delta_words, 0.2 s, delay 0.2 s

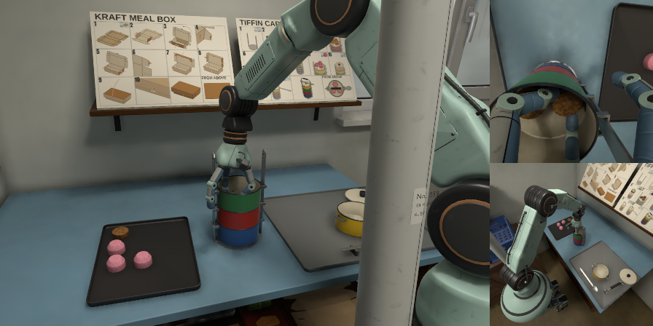R -28 408 780, -7 99 -13, -98 -4 21, 64, tips 0 -26 146, 56 32 147, -25 16 148. Base. Camera 545, 1 37 93, 100 -3 0

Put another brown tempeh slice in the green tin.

R right 0 open 6t500496500i501501500m498500499 B500500500
